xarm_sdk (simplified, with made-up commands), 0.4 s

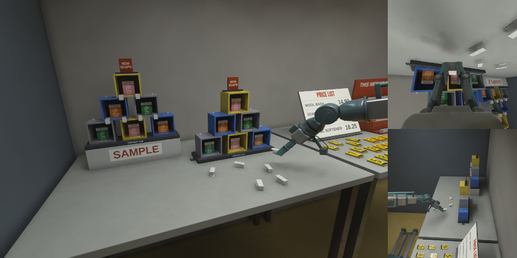R 671 331 76, 54 29 -79, -47 88 0, 17. Base. Camera 75 904 400, 92 -27 -27, -30 -95 -4
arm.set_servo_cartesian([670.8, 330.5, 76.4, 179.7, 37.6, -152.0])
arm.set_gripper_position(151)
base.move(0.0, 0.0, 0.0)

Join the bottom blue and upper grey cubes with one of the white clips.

arm.set_servo_cartesian([745.8, 338.7, 114.4, 180.0, 38.2, -171.4])
arm.set_gripper_position(82)
base.move(0.0, 0.2, 0.0)
